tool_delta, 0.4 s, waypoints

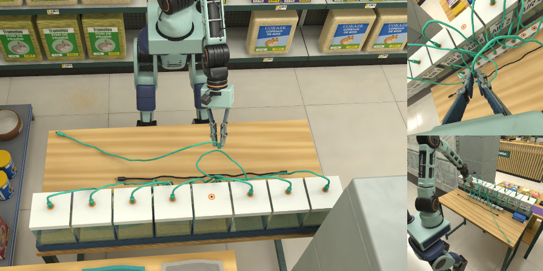R 125 1261 846, 9 85 -52, -97 20 16, 12. Camera 2280, 5 82 56, 100 -6 0

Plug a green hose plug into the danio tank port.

R592510514500526465495
